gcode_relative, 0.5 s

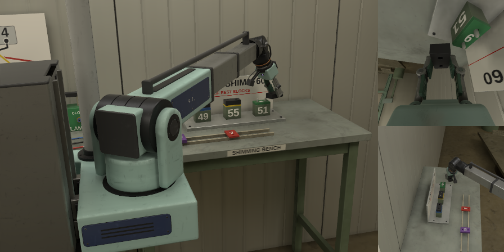R 678 733 123, 44 19 -88, -40 92 0, 34. Base. Camera -3 -839 578, 18 93 -33, 98 -21 -4

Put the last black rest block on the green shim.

G91 G1 X-24.8 Y40.1 Z0.4 A0.0 B0.1 C-18.5 S23.8
